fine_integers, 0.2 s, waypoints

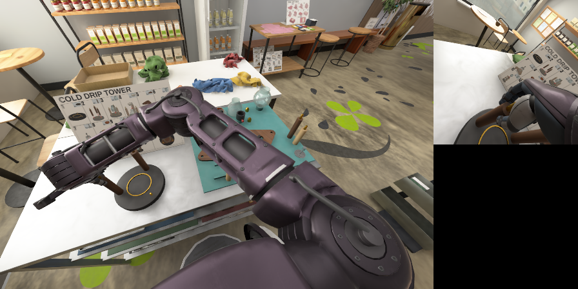R 469 205 957, 0 0 -100, 95 30 0, 18, tips 10 24 104, 20 53 105, 6 55 105, -8 35 48, -18 33 44. Base. Head -28 52. Camera 119 -34 1395, 55 -29 -78, -46 -89 0
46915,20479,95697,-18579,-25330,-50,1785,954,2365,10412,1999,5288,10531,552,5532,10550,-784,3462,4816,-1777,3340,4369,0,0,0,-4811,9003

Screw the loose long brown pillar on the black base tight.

46928,20423,95732,-18806,-25223,9,300,1660,3659,10000,1846,4557,10312,450,4675,10122,-836,3525,4749,-1763,3443,4377,-1,4,2,-4809,9002
